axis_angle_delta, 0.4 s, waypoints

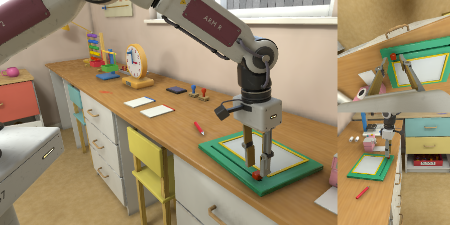R 681 164 60, 10 5 -99, -56 83 -2, 38. Camera 544 -403 427, -13 92 -37, 99 12 -5

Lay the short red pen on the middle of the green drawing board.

position: -3.0 5.3 4.4; rotation: 0.10 -0.03 0.99 17.6
